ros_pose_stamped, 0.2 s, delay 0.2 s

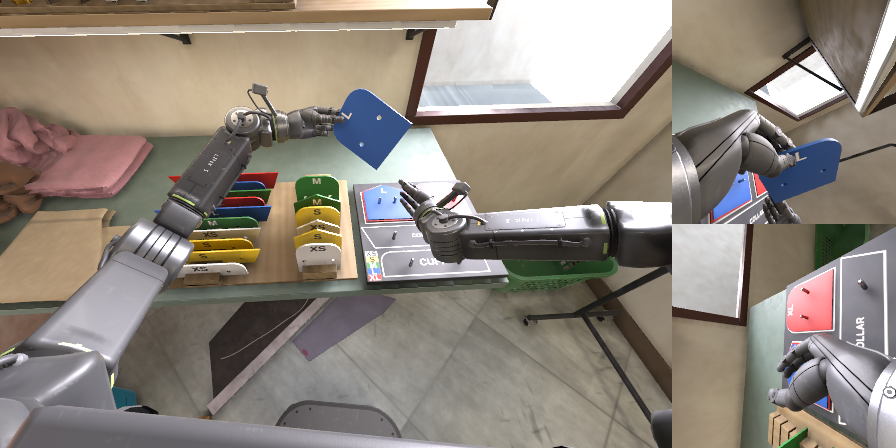R 604 -125 154, 80 60 3, 44 -56 -70, 24, tips 12 21 104, 17 58 105, 4 57 105, -10 58 102, -23 60 92. L 654 35 286, -24 -97 10, -93 26 26, 0, tips 13 -34 104, 21 -44 105, 5 -44 105, -9 -36 47, -18 -35 42. Base. Head 4 51. Camera 131 5 581, 63 5 -78, 8 -100 0
right_pose: {position: {x: 0.6040, y: -0.1251, z: 0.1537}, orientation: {x: -0.697, y: 0.045, z: -0.543, w: 0.467}}
right_gripper: {position: 0.0235}
right_thumb: {thumb_x: 0.0123, thumb_y: 0.0214, thumb_z: 0.1044}
right_index: {index_x: 0.0174, index_y: 0.0577, index_z: 0.1050}
right_middle: {middle_x: 0.0036, middle_y: 0.0575, middle_z: 0.1055}
right_ring: {ring_x: -0.0104, ring_y: 0.0583, ring_z: 0.1020}
right_little: {little_x: -0.0226, little_y: 0.0596, little_z: 0.0915}
left_pose: {position: {x: 0.6542, y: 0.0353, z: 0.2860}, orientation: {x: 0.480, y: -0.470, z: 0.376, w: 0.638}}
left_gripper: {position: 0.0000}
left_thumb: {thumb_x: 0.0127, thumb_y: -0.0338, thumb_z: 0.1039}
left_index: {index_x: 0.0206, index_y: -0.0436, index_z: 0.1055}
left_middle: {middle_x: 0.0054, middle_y: -0.0443, middle_z: 0.1049}
left_ring: {ring_x: -0.0085, ring_y: -0.0364, ring_z: 0.0470}
left_little: {little_x: -0.0185, little_y: -0.0347, little_z: 0.0425}
base: {forward: 0.0000, left: 0.0000, turn_left: 0.000}
head: {pan: 0.076, tilt: 0.890}

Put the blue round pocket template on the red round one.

right_pose: {position: {x: 0.5977, y: -0.1278, z: 0.1791}, orientation: {x: -0.623, y: -0.105, z: -0.613, w: 0.474}}
right_gripper: {position: 0.0231}
right_thumb: {thumb_x: 0.0124, thumb_y: 0.0213, thumb_z: 0.1044}
right_little: {little_x: -0.0226, little_y: 0.0597, little_z: 0.0915}
left_pose: {position: {x: 0.6539, y: 0.0352, z: 0.2864}, orientation: {x: 0.480, y: -0.470, z: 0.376, w: 0.638}}
left_thumb: {thumb_x: 0.0190, thumb_y: -0.0688, thumb_z: 0.0819}
left_index: {index_x: 0.0141, index_y: -0.0242, index_z: 0.0950}
left_middle: {middle_x: 0.0034, middle_y: -0.0265, middle_z: 0.0933}
left_ring: {ring_x: -0.0086, ring_y: -0.0366, ring_z: 0.0469}
left_little: {little_x: -0.0182, little_y: -0.0347, little_z: 0.0424}
base: {forward: 0.0000, left: -0.0001, turn_left: 0.000}
head: {pan: 0.078, tilt: 0.890}
